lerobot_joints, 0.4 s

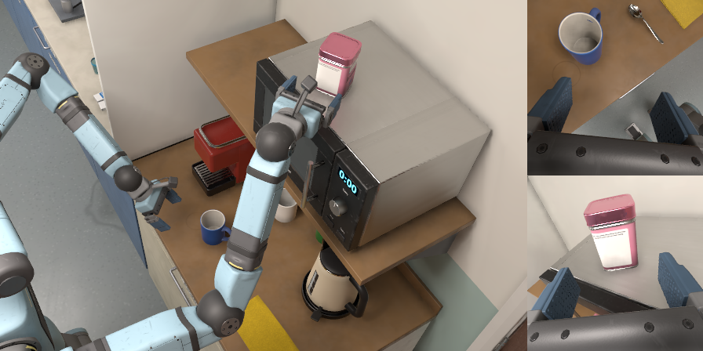R joints 84 4 -20 72 -145 64 3, 805 -99 788, 86 50 -9, 50 -86 0, 94. L joints 94 47 -122 118 -138 33 54, 549 169 188, 46 -44 -77, -69 -72 -1, 94. Torso joints 479. Camera 211 -802 1658, 35 51 -78, 86 -51 5
{"right_j1.pos": 83.9, "right_j2.pos": 3.7, "right_j3.pos": -20.1, "right_j4.pos": 72.0, "right_j5.pos": -144.6, "right_j6.pos": 63.7, "right_j7.pos": 3.3, "right_grip.pos": 100, "left_j1.pos": 94.0, "left_j2.pos": 46.8, "left_j3.pos": -121.9, "left_j4.pos": 118.2, "left_j5.pos": -137.5, "left_j6.pos": 33.1, "left_j7.pos": 54.4, "left_grip.pos": 100, "t1.pos": 479.4}

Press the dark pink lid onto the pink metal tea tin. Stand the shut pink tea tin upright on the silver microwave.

{"right_j1.pos": 83.7, "right_j2.pos": 4.4, "right_j3.pos": -20.1, "right_j4.pos": 73.6, "right_j5.pos": -144.2, "right_j6.pos": 64.8, "right_j7.pos": 3.8, "right_grip.pos": 100, "left_j1.pos": 94.0, "left_j2.pos": 46.8, "left_j3.pos": -121.9, "left_j4.pos": 118.2, "left_j5.pos": -137.5, "left_j6.pos": 33.1, "left_j7.pos": 54.3, "left_grip.pos": 100, "t1.pos": 479.3}
